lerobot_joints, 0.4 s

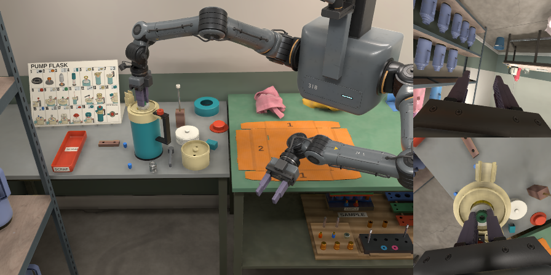R joints 122 15 111 79 66 36 69, 430 -634 995, 1 -1 -100, -96 -27 0, 22. L joints 71 28 -98 117 -9 -89 106, 537 20 924, 92 0 -39, 0 100 0, 49. Torso joints 335. Base. Camera 1463 542 1876, -63 -52 -57, -62 78 -3
{"right_j1.pos": 122.4, "right_j2.pos": 14.9, "right_j3.pos": 111.1, "right_j4.pos": 78.9, "right_j5.pos": 66.0, "right_j6.pos": 35.9, "right_j7.pos": 68.8, "right_grip.pos": 23, "left_j1.pos": 70.6, "left_j2.pos": 27.7, "left_j3.pos": -97.6, "left_j4.pos": 117.5, "left_j5.pos": -9.3, "left_j6.pos": -89.4, "left_j7.pos": 106.1, "left_grip.pos": 53, "t1.pos": 335.2, "forward.pos": 0.0, "left.pos": 0.0, "turn_left.pos": 0.0}

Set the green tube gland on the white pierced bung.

{"right_j1.pos": 120.9, "right_j2.pos": 14.0, "right_j3.pos": 111.4, "right_j4.pos": 81.0, "right_j5.pos": 65.3, "right_j6.pos": 33.8, "right_j7.pos": 67.8, "right_grip.pos": 20, "left_j1.pos": 70.6, "left_j2.pos": 28.2, "left_j3.pos": -97.6, "left_j4.pos": 118.0, "left_j5.pos": -9.4, "left_j6.pos": -89.5, "left_j7.pos": 106.1, "left_grip.pos": 53, "t1.pos": 334.5, "forward.pos": 0.0, "left.pos": -0.1, "turn_left.pos": 0.0}
